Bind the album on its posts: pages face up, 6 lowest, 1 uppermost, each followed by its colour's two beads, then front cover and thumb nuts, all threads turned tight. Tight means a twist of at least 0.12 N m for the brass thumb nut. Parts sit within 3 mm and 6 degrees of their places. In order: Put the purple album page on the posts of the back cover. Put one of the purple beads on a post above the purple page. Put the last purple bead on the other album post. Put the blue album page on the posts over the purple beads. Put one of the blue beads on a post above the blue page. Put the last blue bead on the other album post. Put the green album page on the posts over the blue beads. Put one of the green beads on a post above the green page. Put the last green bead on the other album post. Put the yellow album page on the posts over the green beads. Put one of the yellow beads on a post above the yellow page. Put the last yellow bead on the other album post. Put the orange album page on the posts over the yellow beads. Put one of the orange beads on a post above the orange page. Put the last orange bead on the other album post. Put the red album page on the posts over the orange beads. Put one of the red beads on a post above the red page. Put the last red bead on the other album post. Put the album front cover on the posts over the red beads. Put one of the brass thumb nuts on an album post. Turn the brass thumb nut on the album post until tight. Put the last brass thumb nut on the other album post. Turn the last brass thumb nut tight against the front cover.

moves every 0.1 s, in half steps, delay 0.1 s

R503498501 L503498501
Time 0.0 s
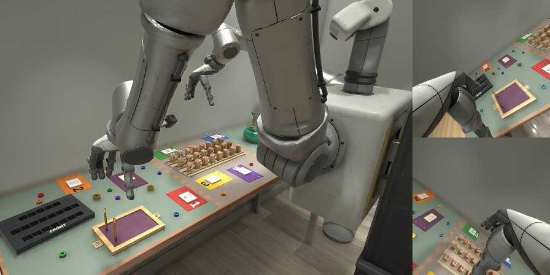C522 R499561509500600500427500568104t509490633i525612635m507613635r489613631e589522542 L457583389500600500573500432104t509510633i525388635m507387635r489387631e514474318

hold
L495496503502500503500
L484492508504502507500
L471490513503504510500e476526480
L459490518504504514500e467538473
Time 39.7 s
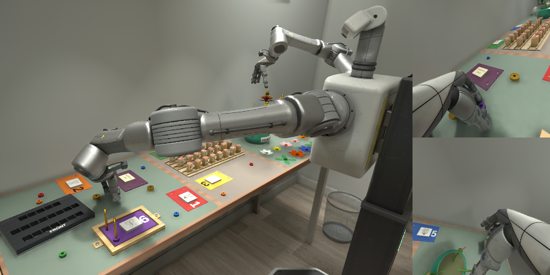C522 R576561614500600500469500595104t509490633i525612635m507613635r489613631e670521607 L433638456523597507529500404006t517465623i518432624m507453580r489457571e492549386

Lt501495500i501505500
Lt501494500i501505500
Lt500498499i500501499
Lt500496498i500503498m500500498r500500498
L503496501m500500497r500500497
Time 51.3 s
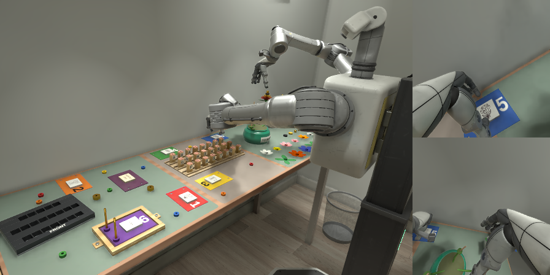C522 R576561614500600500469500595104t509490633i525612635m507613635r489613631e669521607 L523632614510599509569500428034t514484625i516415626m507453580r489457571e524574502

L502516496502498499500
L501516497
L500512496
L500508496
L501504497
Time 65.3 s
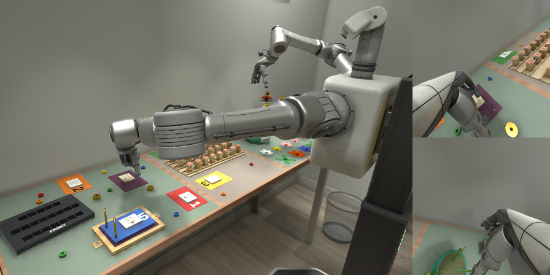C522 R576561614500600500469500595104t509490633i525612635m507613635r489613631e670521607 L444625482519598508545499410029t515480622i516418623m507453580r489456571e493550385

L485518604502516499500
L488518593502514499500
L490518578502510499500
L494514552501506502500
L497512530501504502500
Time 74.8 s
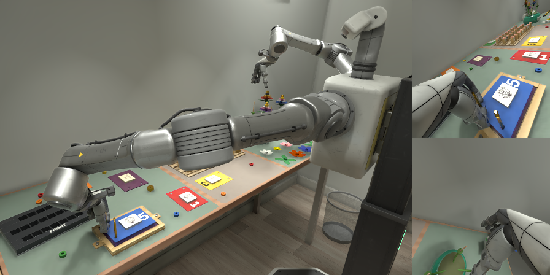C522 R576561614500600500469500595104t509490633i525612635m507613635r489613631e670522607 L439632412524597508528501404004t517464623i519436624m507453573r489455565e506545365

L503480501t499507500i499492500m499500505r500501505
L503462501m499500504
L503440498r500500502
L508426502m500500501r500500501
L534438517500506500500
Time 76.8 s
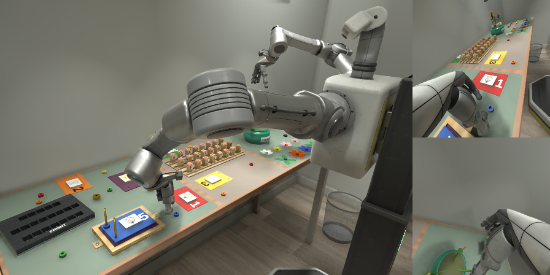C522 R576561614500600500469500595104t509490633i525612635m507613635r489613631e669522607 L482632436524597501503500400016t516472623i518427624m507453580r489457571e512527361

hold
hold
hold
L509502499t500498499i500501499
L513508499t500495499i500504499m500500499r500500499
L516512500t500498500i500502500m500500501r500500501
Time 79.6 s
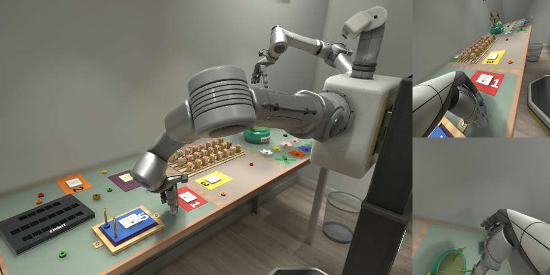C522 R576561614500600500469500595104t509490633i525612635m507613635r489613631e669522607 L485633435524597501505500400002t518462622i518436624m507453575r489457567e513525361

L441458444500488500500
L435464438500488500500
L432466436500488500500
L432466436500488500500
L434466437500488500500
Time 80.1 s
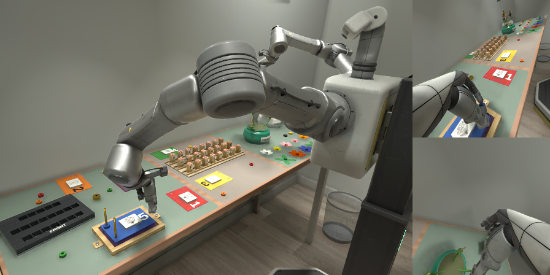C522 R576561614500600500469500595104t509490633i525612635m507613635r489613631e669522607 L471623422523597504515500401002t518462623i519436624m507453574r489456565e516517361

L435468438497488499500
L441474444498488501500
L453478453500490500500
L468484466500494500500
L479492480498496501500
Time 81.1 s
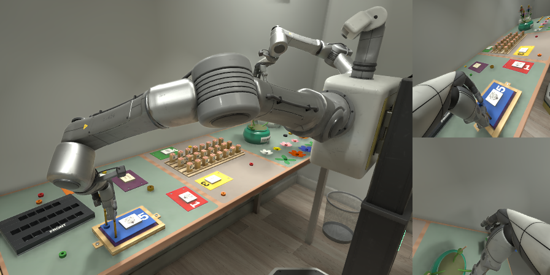C522 R576561614500600500469500595104t509490633i525612635m507613635r489613631e669522607 L448614402523597507528500404001t518462623i519436624m507453574r489456565e514522361

hold
L504502500
L504506500
L504506500
L503504501
L503504501
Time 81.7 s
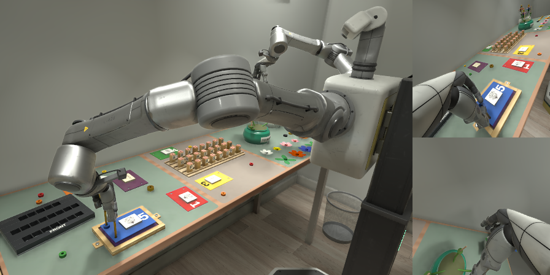C522 R576561614500600500469500595104t509490633i525612635m507613635r489613631e669522607 L448615402523597507528500404001t518462623i519436624m507453574r489456565e514523361

L503502501
L503504501
L503506501
L503508498
L503512498
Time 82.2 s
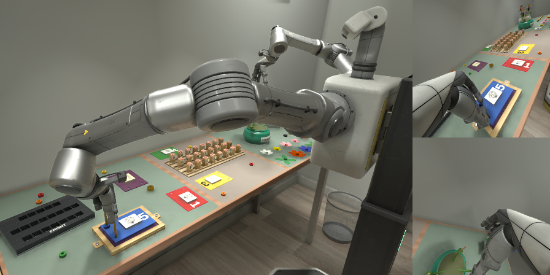C522 R576561614500600500469500595104t509490633i525612635m507613635r489613631e669522607 L448617402523597507528500404001t518462623i519436624m507453574r489456565e513524361

L503520501
L503526501
L503530501
L503534501
L502532499e489524504
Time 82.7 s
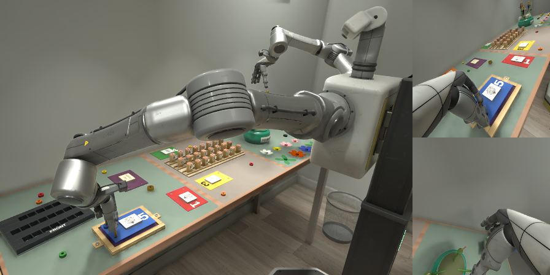C522 R576561614500600500469500595104t509490633i525612635m507613635r489613631e669522607 L448624402523597507528500404001t518462623i519436624m507453574r489456565e512529361

L503528498
L503518501
L503514501
L503508501
L503504501
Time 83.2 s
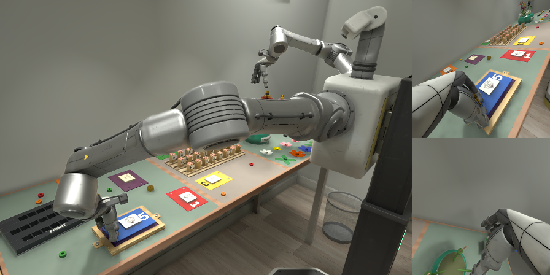C522 R576561614500600500469500595104t509490633i525612635m507613635r489613631e669521607 L448631402523597507528500404001t518462623i519436624m507453574r489456565e510533361

hold
hold
hold
L503498498t500498499i500502499
Lt500501500i500501500
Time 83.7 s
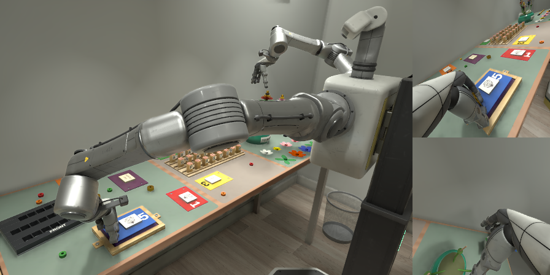C522 R576561614500600500469500595104t509490633i525612635m507613635r489613631e669521607 L448632402523597507528500404002t518462623i519436624m507453574r489456565e510534361

Li500499500
L503498501t500501500
Lt500501500i500498500
L503494501t499504500i499496500m500500503r500500502
L503480501t499507500i499493500m500500504r500501504
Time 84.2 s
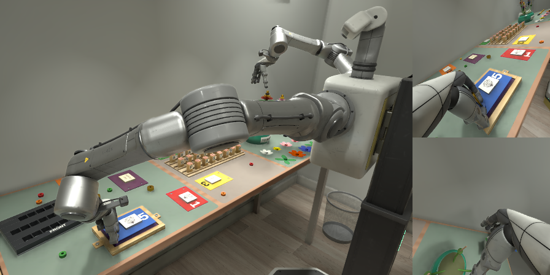C522 R576561614500600500469500595104t509490633i525612635m507613635r489613631e669521607 L448632402523597507528500404004t517464623i519435624m507453574r489456565e510534361

L503462501t499509500i499491500m500500505r500501505
L503436501t499510499i499490499m500500502
L503420505500498500500t498511499i498490499m500500502r500500502
L507428535500496500500t498511502i499489502m500500502r500500501
L511450573500494500500
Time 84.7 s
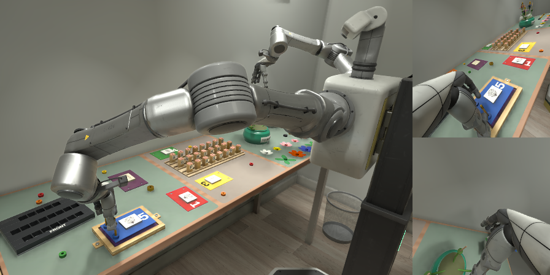C522 R576561614500600500469500595104t509490633i525612635m507613635r489613631e670521607 L448618403523597507530500404025t515478622i517420623m507453579r489457571e513525361

L512476595501490502500
L512494602501490502500t500502501i500499501
L511502605501492502500
L512504607499490503500
L514504606499490503500
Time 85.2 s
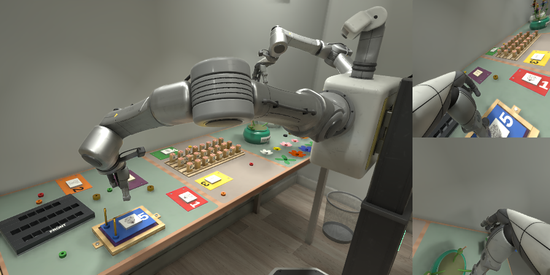C522 R576561614500600500469500595104t509490633i525612635m507613635r489613631e669521607 L451614430522597508537499407034t514484625i516414626m507453580r489457571e513523362

L514504606500490504500
L512506607502490503500
L513506608502492503500
L512506607500492504500
L514506606500490504500
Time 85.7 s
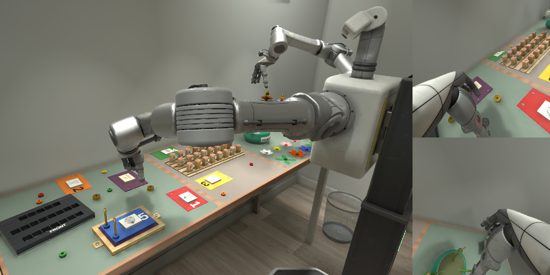C522 R576561614500600500469500595104t509490633i525612635m507613635r489613631e669521607 L453616456519598509544499410034t514484625i516414626m507453580r489457571e506534366

L514506606499490503500e460558547
L512506607499490503500
L513506608500490504500
L514506606500490504500
L513506604499492503500
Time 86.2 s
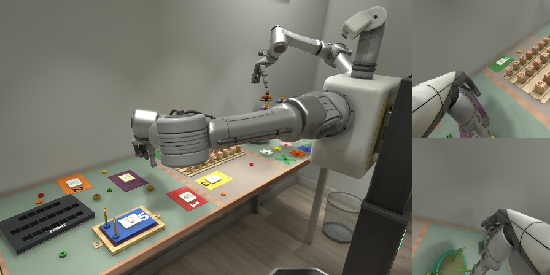C522 R576561614500600500469500595104t509490633i525612635m507613635r489613631e669521607 L457618488516598509553500415034t514484625i516414626m507453580r489457571e496550379

L511508605501492502500
L511508605499490503500
L514506606499490503500
L514506606499490503500
L511506605499490503500
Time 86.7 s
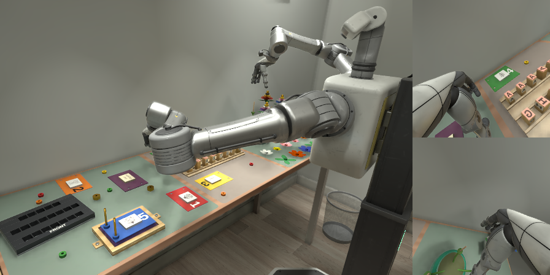C522 R576561614500600500469500595104t509490633i525612635m507613635r489613631e670521607 L459620518514598510560499420034t514484625i516414626m507453580r489457571e488567402

L511506605500492504500
L512508602499492503500e498526610
L512512602499490503500e504520609
L512516598499490503500
L509528578499492503500
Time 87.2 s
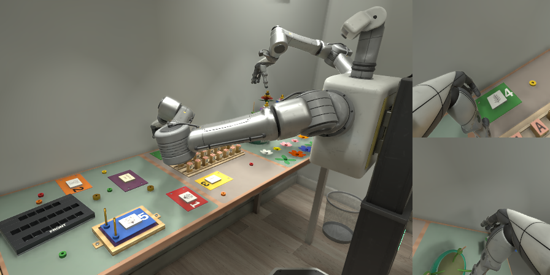C522 R576561614500600500469500595104t509490633i525612635m507613635r489613631e670521607 L462622547512599510566500425034t514484625i516414626m507453580r489457571e487575431

L508536556499494503500
L503534528499496503500
L501528506
L501518497501498502500
L500508496
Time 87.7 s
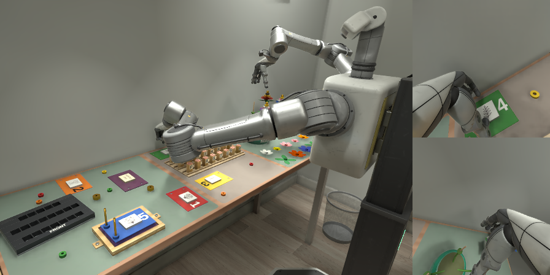C522 R576561614500600500469500595104t509490633i525612635m507613635r489613631e670521607 L463630557510599509569500428034t514484625i516414626m507453580r489457571e490580445

hold
hold
L502500499
hold
hold
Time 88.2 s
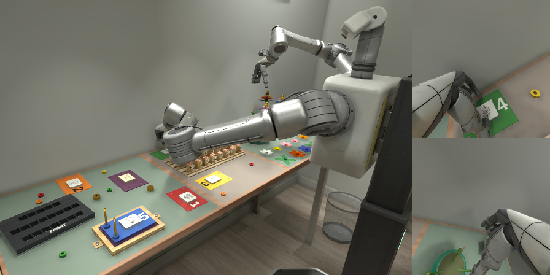C522 R576561614500600500469500595104t509490633i525612635m507613635r489613631e670521607 L463631558510599510570500428034t514484625i516414626m507453580r489457571e491581445

hold
hold
hold
L500498496
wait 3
L501504497
L499512498
L499518498
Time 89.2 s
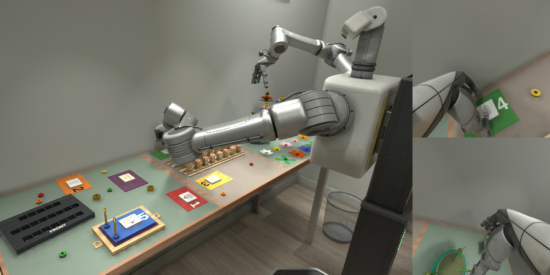C522 R576561614500600500469500595104t509490633i525612635m507613635r489613631e670521607 L463632557510599510570500428034t514484625i516414626m507453580r489457571e491581445

L501518497
L502516499
L502512499
L502508499
L501504497
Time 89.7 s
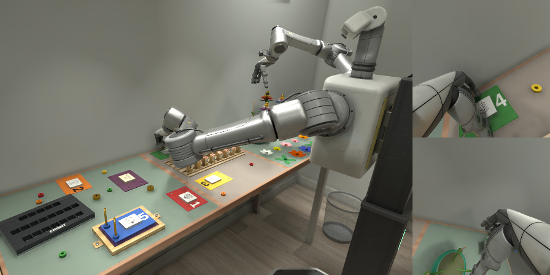C522 R576561614500600500469500595104t509490633i525612635m507613635r489613631e670521607 L463637557510599510570500428034t514484625i516414626m507453580r489457571e492584446

hold
hold
hold
Lt501496497i500504497
Lt501495497i500505497
Li500505498
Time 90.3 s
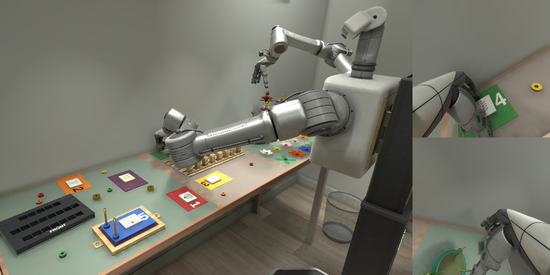C522 R576561614500600500469500595104t509490633i525612635m507613635r489613631e670521607 L463637557510599510570500428032t514483624i516415626m507453580r489457571e492584446

Li500504500
Li501505500
Lt500498500i500505500
Li501505500
Lt501496500i501505500
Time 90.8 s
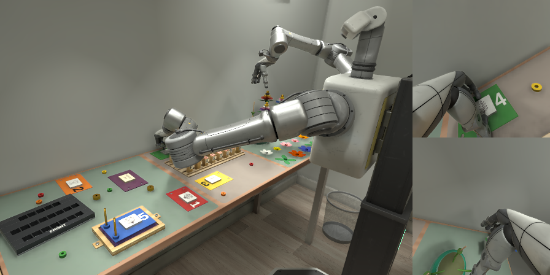C522 R576561614500600500469500595104t509490633i525612635m507613635r489613631e670521607 L463637557510599510570500428023t515478622i517424624m507453580r489457571e492584446

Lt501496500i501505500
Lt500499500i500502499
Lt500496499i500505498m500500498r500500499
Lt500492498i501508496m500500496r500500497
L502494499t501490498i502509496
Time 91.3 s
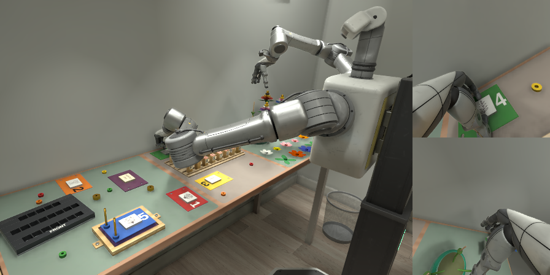C522 R576561614500600500469500595104t509490633i525612635m507613635r489613631e670521607 L463637557510599510570500428023t515478622i517426624m507453580r489457571e492584446

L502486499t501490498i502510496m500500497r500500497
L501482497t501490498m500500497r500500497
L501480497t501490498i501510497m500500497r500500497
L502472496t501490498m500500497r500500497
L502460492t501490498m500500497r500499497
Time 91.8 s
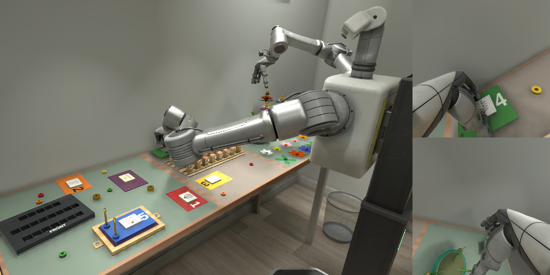C522 R576561614500600500469500595104t509490633i525612635m507613635r489613631e670521607 L463634557510599510570500428022t515478622i518426624m507453574r489457565e491583445

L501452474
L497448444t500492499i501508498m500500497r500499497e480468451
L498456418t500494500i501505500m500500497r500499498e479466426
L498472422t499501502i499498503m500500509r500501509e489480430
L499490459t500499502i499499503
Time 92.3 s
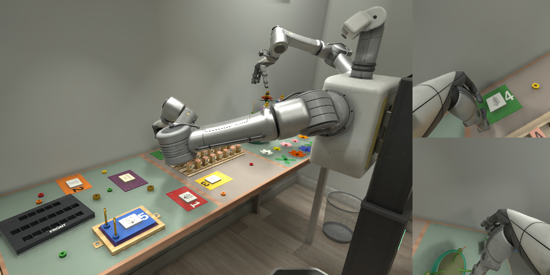C522 R576561614500600500469500595104t509490633i525612635m507613635r489613631e670521607 L462622544509599510570501429004t517466621i519438621m507453569r489455562e487576434

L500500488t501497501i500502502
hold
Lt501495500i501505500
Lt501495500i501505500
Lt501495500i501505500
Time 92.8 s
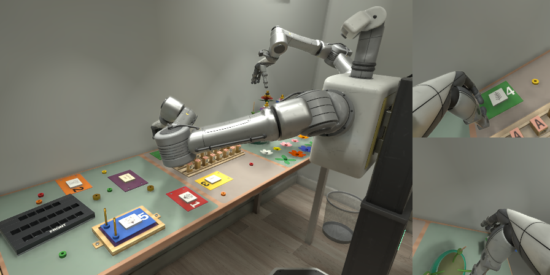C522 R576561614500600500469500595104t509490633i525612635m507613635r489613631e670521607 L462622541510599510570500428000t518462622i519440624m507453580r489457571e487575429

Lt501495500i500504500
L500502504t500503500i499493500
L502510515t499507500i498489500
L502518531500502500500t498511500i498486500
L503528545t498511500i498488500
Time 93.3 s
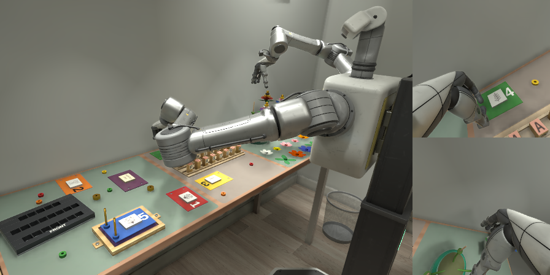C522 R576561614500600500469500595104t509490633i525612635m507613635r489613631e670521607 L462623543510599510570500428000t518462622i519438624m507453580r489457571e487576431

L504530549500504500500t498511500i498489499
L503526545t498511500i499489499
L503518533t498511502i499489502
L503512521t498509502i499492503
L502506511501500502500t499505502
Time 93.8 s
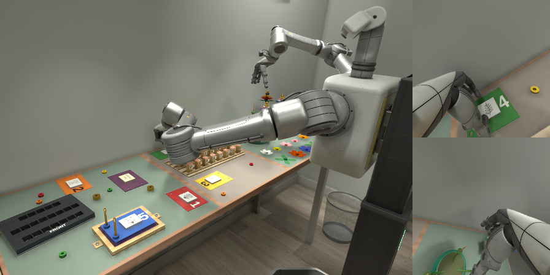C522 R576561614500600500469500595104t509490633i525612635m507613635r489613631e670521607 L463630555511599509568499427029t514480623i516417625m507453580r489457571e490580443

R501498497 L502504503
hold
L502500499
hold
hold
hold
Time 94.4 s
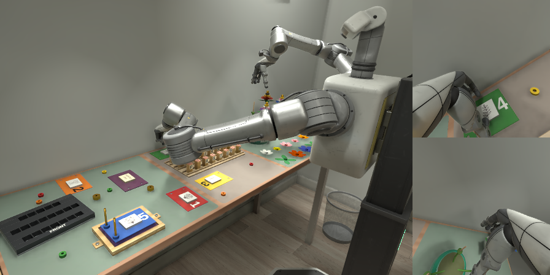C522 R576561614500600500469500595104t509490633i525612635m507613635r489613631e670521607 L463631557510599509568500427034t514484625i516415626m507453580r489457571e491581445

L501504497
L501512497
L502516499500502500500
L501518502
L500516500
L502512499
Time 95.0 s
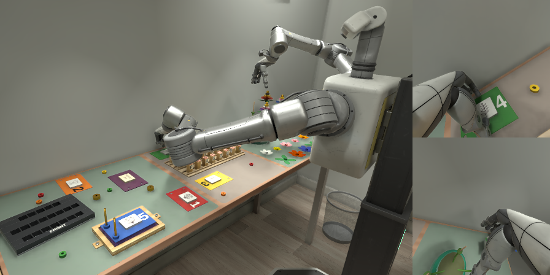C522 R576561614500600500469500595104t509490633i525612635m507613635r489613631e670521607 L463635557510599509567500426034t514484625i516415626m507453580r489457571e491583445

L503508498
L501504497
hold
hold
hold
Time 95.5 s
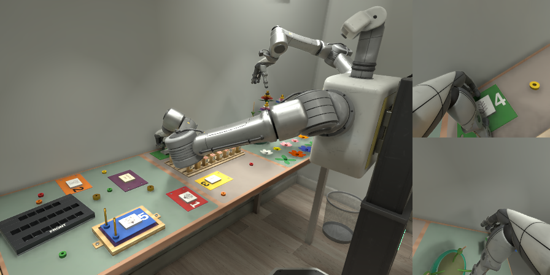C522 R576561614500600500469500595104t509490633i525612635m507613635r489613631e670521607 L463638557510599509567500426034t514484625i516415626m507453580r489457571e492584445

Lt501496497i501503497
Lt501495497i500505497
L502498499t501496498
Li500504500
Li501505500
Lt500499500i500505500
Lt501498500i501505500
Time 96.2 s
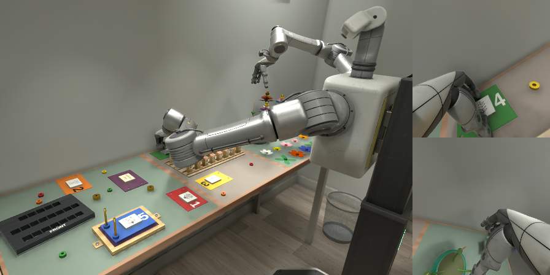C522 R576561614500600500469500595104t509490633i525612635m507613635r489613631e670521607 L463638557510599509567500426026t515479622i517421624m507453580r489457571e492584446

Lt501496500i501505500
Lt501496500i501505500
Lt500497499i500503499
Lt500495499i500505498m500500497r500500497
Lt501494498i501506497
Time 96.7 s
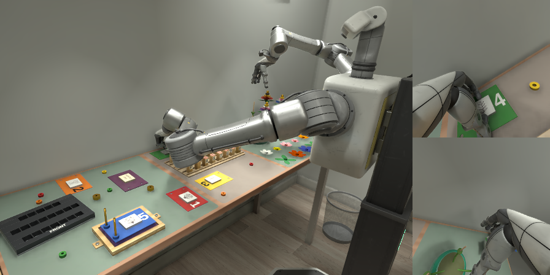C522 R576561614500600500469500595104t509490633i525612635m507613635r489613631e670521607 L463637557510599509567500426022t515478622i518426624m507453580r489457571e492584446

L501494497t500491498i501508497m500500496r500500497
L501488497t501491498i502509497m500500497r500500497
L501482497t501490498m500500497r500500497
L503480498t501490498i502510497m500500497r500500497
L502472496t501490498i501510497m500500497r500499497
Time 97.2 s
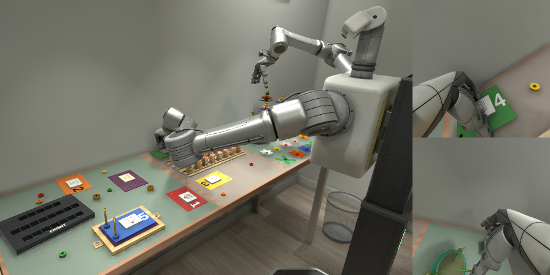C522 R576561614500600500469500595104t509490633i525612635m507613635r489613631e670521607 L463636557510599509567500426022t515478622i518426624m507453575r489456566e492583445

L500460493
L500450472t501490498m500500497r500499497e484470477
L498446443e480466447
L498456418
L497472402t501490498m500499498r500499498
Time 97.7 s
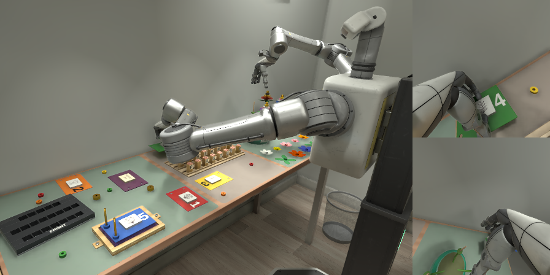C522 R576561614500600500469500595104t509490633i525612635m507613635r489613631e670521607 L463625551509599509567501426022t515478622i518426624m507453570r489455562e488577438

L495484394501498497500
L496488391
L496492391
L497492393
L497490393e513456404
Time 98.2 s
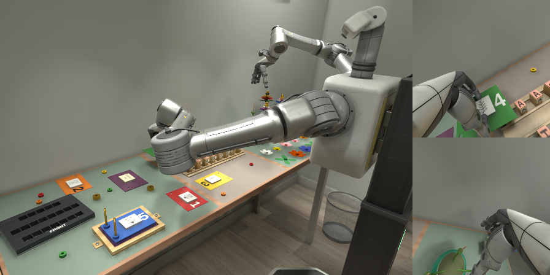C522 R576561614500600500469500595104t509490633i525612635m507613635r489613631e670521607 L462620524510599510568501427023t515478622i518426624m507452568r489454560e487572411

L496490391
L497492390
L498492392499498498500
L497490393
L497490393
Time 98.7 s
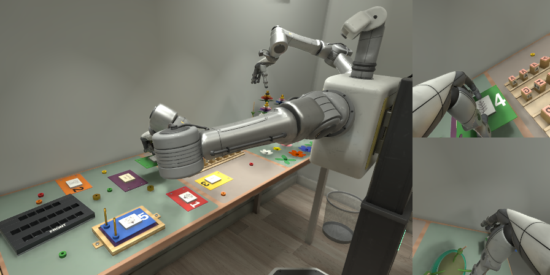C522 R576561614500600500469500595104t509490633i525612635m507613635r489613631e670521607 L460618494510599510569501427023t515478622i518426624m507452568r489454560e494559384

L497490393
L497490393
L498490394
L498490394
L498490394
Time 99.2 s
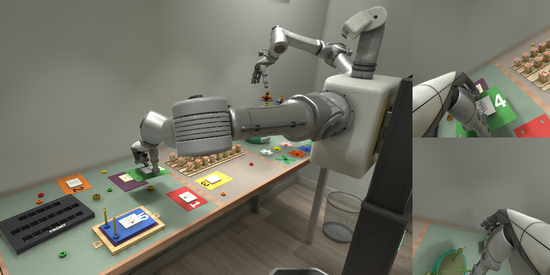C522 R576561614500600500469500595104t509490633i525612635m507613635r489613631e669522607 L459615468510599510569501427023t515478622i518426624m507452568r489454560e507536365

L498490394500498500500
L499490396
L499490396
L498492403e529442506
L499496419497498499500
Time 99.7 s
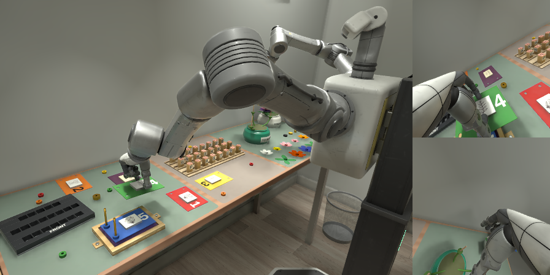C522 R576561614500600500469500595104t509490633i525612635m507613635r489613631e669522607 L458613436510599511569501428023t515478622i518426624m507452568r489454560e519510362

L502500441
L504500463
L502500480
L503502489
hold
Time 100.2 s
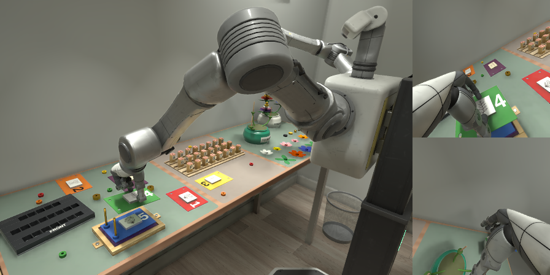C522 R576561614500600500469500595104t509490633i525612635m507613635r489613631e669521607 L457613421510599510570501429023t515478622i518426624m507452568r489454560e524506360

hold
hold
hold
L502498499
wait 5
L503498501
hold
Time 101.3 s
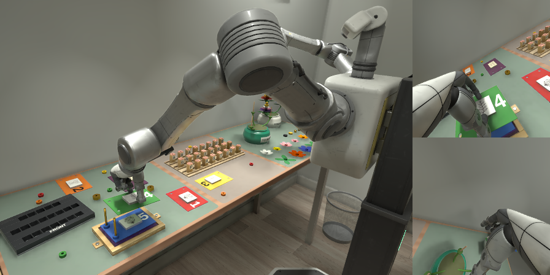C522 R576561614500600500469500595104t509490633i525612635m507613635r489613631e669521607 L457613421510599510570500429023t515478622i518426624m507452568r489454560e524506360

L504496500
hold
hold
L496500493502498499500
L490502487505498497500
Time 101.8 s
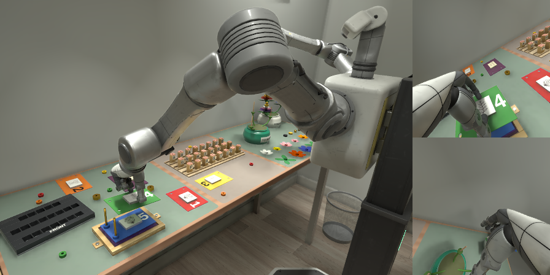C522 R576561614500600500469500595104t509490633i525612635m507613635r489613631e669521607 L457613421510599510570500429023t515478622i518426624m507452568r489454560e524506360

L487502487505498497500
L491502489505498497500
L495504491
L497502495502500499500
L501502497
